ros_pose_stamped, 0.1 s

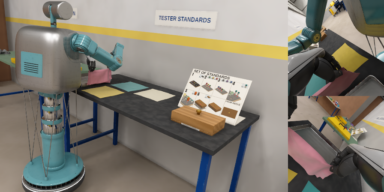R 561 -150 150, 0 1 -100, 34 94 1, 0, tips 16 35 124, 22 48 125, 3 45 124. L 363 -94 150, -1 -2 -100, 37 93 -2, 0, tips 17 -35 123, 22 -49 124, 4 -45 125. Base. Camera -1222 -1170 548, 89 33 -30, 37 -93 8
right_pose: {position: {x: 0.5609, y: -0.1496, z: 0.1503}, orientation: {x: 0.172, y: 0.985, z: 0.003, w: 0.000}}
right_gripper: {position: 0.0000}
right_thumb: {thumb_x: 0.0159, thumb_y: 0.0352, thumb_z: 0.1235}
right_index: {index_x: 0.0216, index_y: 0.0476, index_z: 0.1247}
right_middle: {middle_x: 0.0032, middle_y: 0.0450, middle_z: 0.1241}
left_pose: {position: {x: 0.3635, y: -0.0936, z: 0.1496}, orientation: {x: -0.191, y: -0.982, z: 0.010, w: 0.001}}
left_gripper: {position: 0.0000}
left_thumb: {thumb_x: 0.0170, thumb_y: -0.0347, thumb_z: 0.1230}
left_index: {index_x: 0.0217, index_y: -0.0494, index_z: 0.1238}
left_middle: {middle_x: 0.0044, middle_y: -0.0451, middle_z: 0.1246}
base: {forward: 0.0000, left: 0.0000, turn_left: 0.000}

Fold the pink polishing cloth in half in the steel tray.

right_pose: {position: {x: 0.5610, y: -0.1478, z: 0.1513}, orientation: {x: 0.172, y: 0.985, z: 0.003, w: 0.000}}
right_thumb: {thumb_x: 0.0179, thumb_y: 0.0588, thumb_z: 0.1136}
right_index: {index_x: 0.0185, index_y: 0.0301, index_z: 0.1155}
right_middle: {middle_x: 0.0046, middle_y: 0.0392, middle_z: 0.1200}
left_pose: {position: {x: 0.3641, y: -0.0916, z: 0.1501}, orientation: {x: -0.191, y: -0.982, z: 0.010, w: 0.001}}
left_gripper: {position: 0.0005}
left_thumb: {thumb_x: 0.0179, thumb_y: -0.0557, thumb_z: 0.1147}
left_index: {index_x: 0.0194, index_y: -0.0387, index_z: 0.1180}
left_middle: {middle_x: 0.0050, middle_y: -0.0388, middle_z: 0.1207}
